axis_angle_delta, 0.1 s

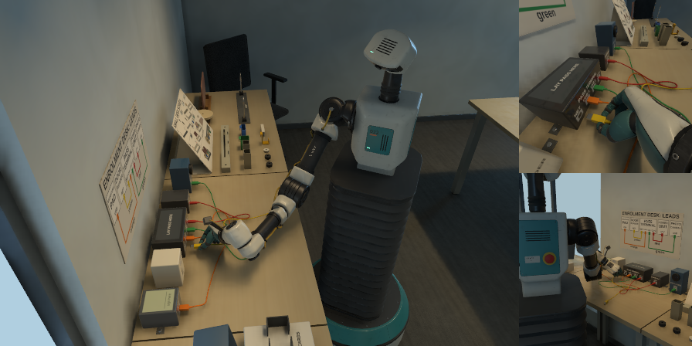R 509 -506 36, 33 -55 -77, -88 -48 -3, 4, tips 16 34 124, 16 60 125, 6 45 63, -10 43 57, -22 41 51. Base. Camera 1310 115 1048, -74 -35 -58, -42 91 -1

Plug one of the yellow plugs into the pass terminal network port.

position: 0.3 -0.6 -0.1; rotation: -0.34 -0.49 0.80 0.9; gripper: 0.0; thumb: 0.0 0.7 -0.2; index: 0.1 -0.7 -0.2; middle: 0.0 0.0 0.0; ring: 0.0 0.0 0.0; little: 0.0 0.1 0.0
base: 0.0 0.0 0.0
